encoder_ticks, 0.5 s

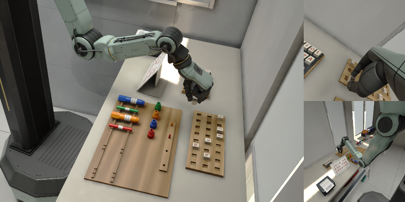R joints 4 19 99 7 -81 -10, 692 -4 85, 3 0 -100, 99 11 3, 5, tips 20 39 148, 21 73 150, 8 54 76, -14 51 67. Torso joints 638. Base. Camera 767 -869 805, -20 72 -67, 93 36 11
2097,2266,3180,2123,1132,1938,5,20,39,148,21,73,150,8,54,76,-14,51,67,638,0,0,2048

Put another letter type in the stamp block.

1916,2209,3260,2008,1122,2100,0,21,50,145,23,61,146,8,54,76,-14,51,67,638,0,0,2048
